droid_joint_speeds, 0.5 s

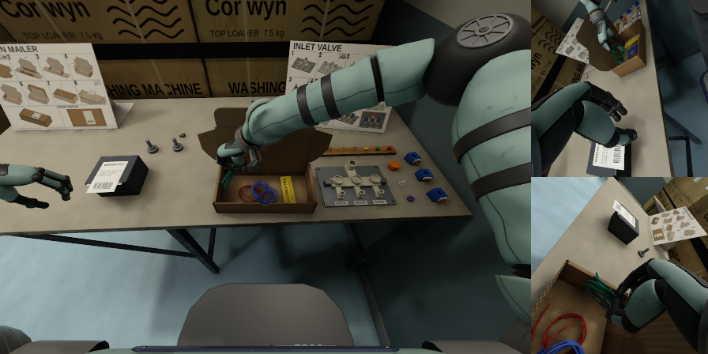R joints 110 29 -107 94 106 -26 19, 447 94 994, 0 -1 -100, 31 95 -1, 0, tips 15 29 91, 16 44 92, 6 38 53. L joints 91 128 -100 119 -61 64 98, 308 433 1071, 0 0 -100, -58 81 0, 24, tips 13 -21 105, 17 -58 105, 3 -58 105. Torso joints 294. Base. Head 0 49. Camera 110 3 1414, 60 0 -80, 0 -100 0

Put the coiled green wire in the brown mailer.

[-0.08, 0.01, -0.15, 0.02, -0.22, 0.19, 0.04, 1.00, 0.000, 0.000, 0.000, 0.000, 0.000, 0.000, 0.000, 0.000, 0.000, 0.00, 0.00, 0.01, 0.00, 0.00, 0.00, 0.00, 0.70, 0.000, 0.000, 0.000, 0.000, 0.000, 0.000, 0.000, 0.000, 0.000, -0.001, 0.000, 0.000, 0.000, 0.00, 0.00]
